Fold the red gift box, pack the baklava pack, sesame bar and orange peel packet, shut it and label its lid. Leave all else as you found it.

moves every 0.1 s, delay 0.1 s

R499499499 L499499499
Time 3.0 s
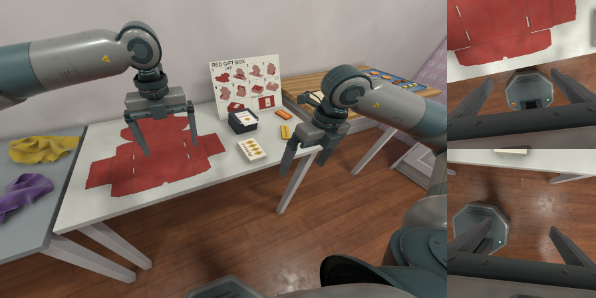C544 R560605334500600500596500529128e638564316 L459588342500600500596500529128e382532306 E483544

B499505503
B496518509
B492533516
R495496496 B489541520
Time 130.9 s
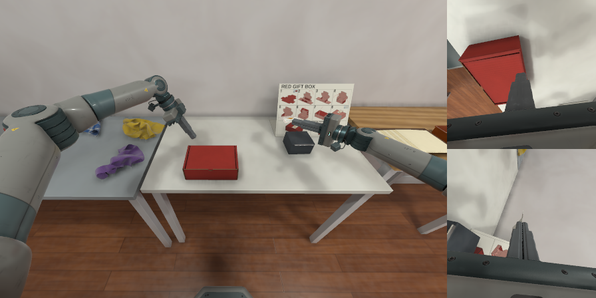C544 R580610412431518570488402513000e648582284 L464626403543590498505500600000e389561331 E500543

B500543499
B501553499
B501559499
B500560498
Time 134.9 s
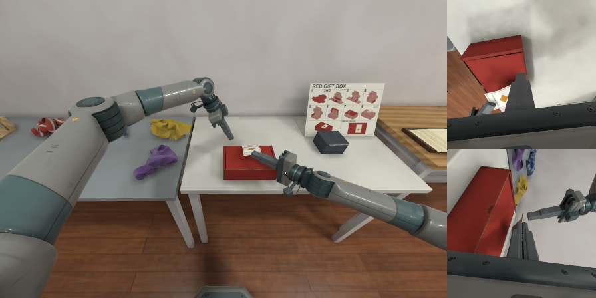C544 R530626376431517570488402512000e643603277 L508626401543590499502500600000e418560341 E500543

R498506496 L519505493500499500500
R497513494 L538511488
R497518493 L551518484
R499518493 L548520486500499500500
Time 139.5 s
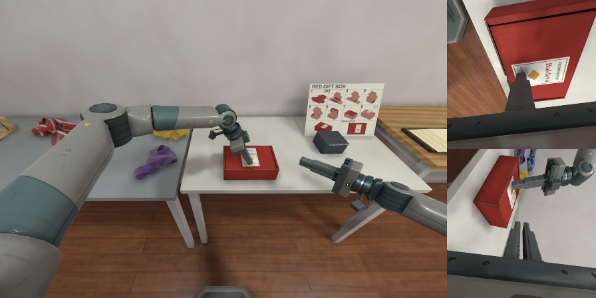C544 R574620360430518569488402512007e660584241 L528639374544590500500500600000e421565342 E500543

R499498499500500500540 L464457500
R499498498500500500539 L443466498500500500540e450480489
L429476498500500500540e439486483
L425480498500500500540e439489480
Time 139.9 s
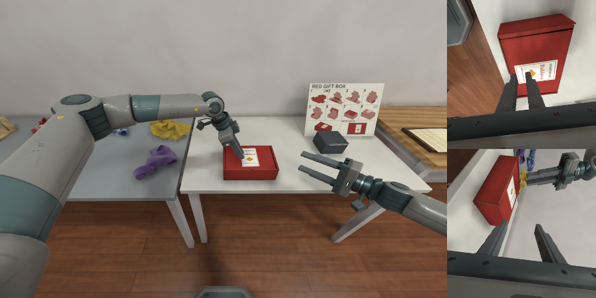C544 R573620360430517569488402513060e659585241 L514627374543590500500500600034e410558340 E500543

L426482498500501500520e442492476
L431483498e448494476
L452488498e465495482
L476494499499500500500e485498492
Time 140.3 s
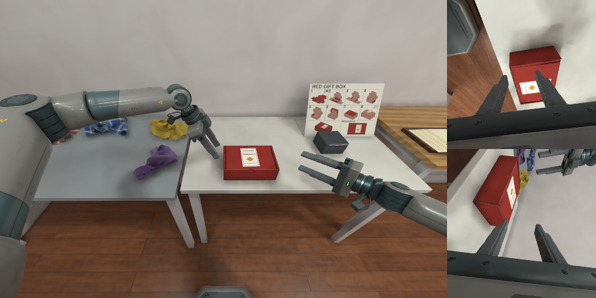C544 R574620360430518569488402513060e660584241 L489621374544590501500499600060e389554332 E500543

L493498499e498501499
hold
hold
hold
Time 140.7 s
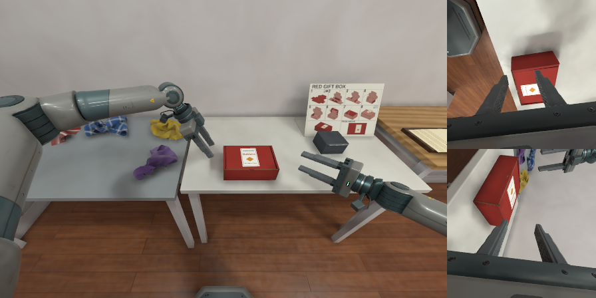C544 R574620360430518569488402513060e660584241 L486620374544590500500500600060e384553329 E500543

R498498498
hold
hold
hold
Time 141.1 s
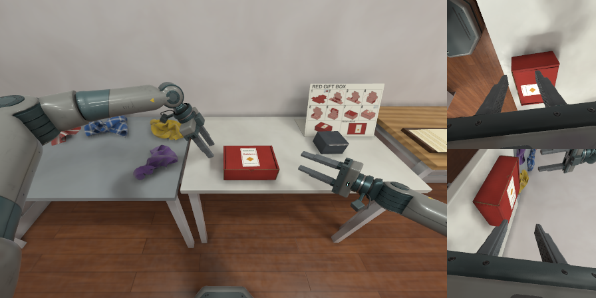C544 R574620360430518569488402513060e660584241 L486620374544590500500500600060e385553329 E500543

hold
hold
hold
hold
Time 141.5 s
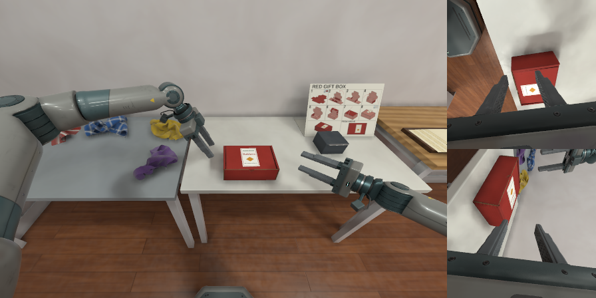C544 R574620360430518569488402513060e660584241 L486620374544590500500500600060e385553329 E500543

hold
hold
hold
hold
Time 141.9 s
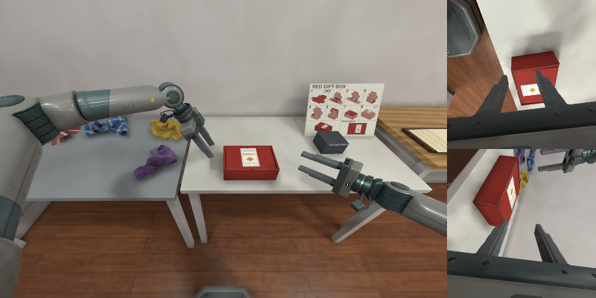C544 R574620360430518569488402513060e660584241 L486620374544590500500500600060e385553329 E500543

done
